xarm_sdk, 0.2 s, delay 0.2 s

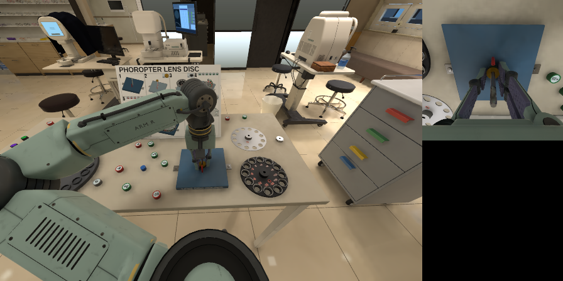R 547 20 36, 0 0 -100, -1 100 0, 23. Base. Camera 238 -2 434, 72 -2 -69, -3 -100 0
arm.set_servo_cartesian([546.9, 20.0, 35.9, 179.8, 0.2, -179.3])
arm.set_gripper_position(165)
base.move(0.0, 0.0, 0.0)

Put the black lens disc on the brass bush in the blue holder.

arm.set_gripper_position(328)
base.move(-0.1, 0.2, 0.0)
